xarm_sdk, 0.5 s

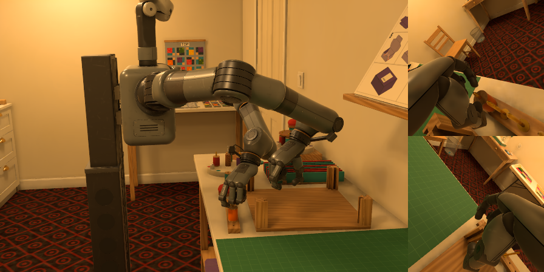R 433 -327 140, 0 -1 -100, -94 -34 1, 29, tips 17 15 108, 27 77 109, 6 44 74, -13 40 66. L 290 -268 66, -7 -7 -99, 64 76 -10, 16, tips 17 -24 107, 26 -68 109, 6 -44 74, -13 -40 67. Base. Camera 72 -1464 560, 11 97 -22, 99 -12 -2
right.set_servo_cartesian([432.7, -326.8, 139.5, 179.6, -0.3, -70.4])
right.set_gripper_position(256)
right.move_thumb(17.3, 15.1, 108.0)
right.move_index(26.8, 77.2, 109.0)
right.move_middle(5.6, 44.0, 74.4)
right.move_ring(-13.1, 40.1, 66.5)
left.set_servo_cartesian([290.4, -267.7, 65.9, -174.2, -0.3, 140.1])
left.set_gripper_position(137)
left.move_thumb(17.1, -24.1, 107.5)
left.move_index(25.9, -68.3, 108.8)
left.move_middle(5.6, -44.0, 74.4)
left.move_ring(-13.1, -40.4, 66.5)
base.move(0.0, 0.0, 0.0)

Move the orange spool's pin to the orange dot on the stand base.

right.set_gripper_position(261)
right.move_thumb(17.2, 15.1, 107.9)
right.move_index(27.0, 77.2, 109.0)
right.move_middle(5.6, 44.1, 74.2)
right.move_ring(-13.2, 40.1, 66.6)
left.set_servo_cartesian([290.4, -267.8, 65.9, -174.2, -0.3, 140.1])
left.set_gripper_position(57)
left.move_thumb(17.2, -29.1, 107.4)
left.move_index(25.5, -58.7, 108.8)
left.move_middle(5.6, -44.2, 74.7)
left.move_ring(-13.2, -40.5, 67.0)
